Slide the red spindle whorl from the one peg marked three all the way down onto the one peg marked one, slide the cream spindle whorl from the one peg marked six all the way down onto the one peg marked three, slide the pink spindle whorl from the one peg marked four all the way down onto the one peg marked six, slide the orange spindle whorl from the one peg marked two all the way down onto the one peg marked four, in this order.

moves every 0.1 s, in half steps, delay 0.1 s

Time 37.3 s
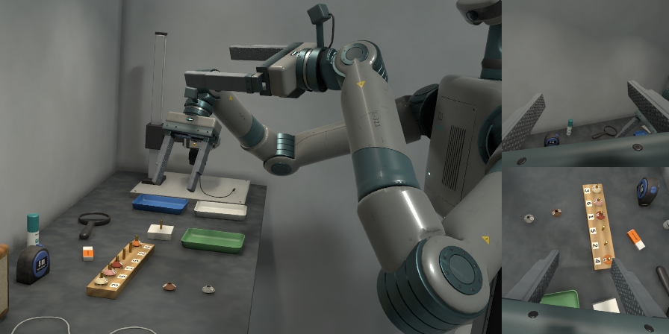C513 R464589568481586452407500537079e531579643 L484513499415507552547468582128e560565405

hold
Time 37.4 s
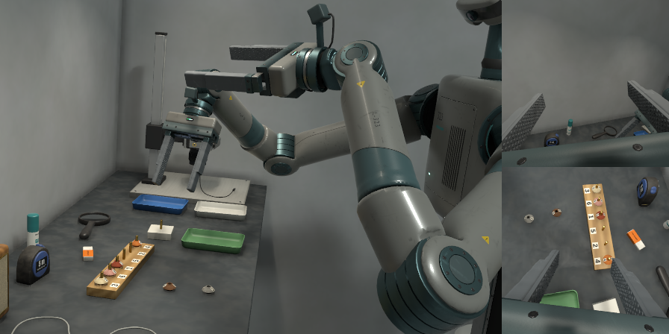C513 R464589568481586452407500537079e531579644 L484513499415507552547468582128e560565405

done
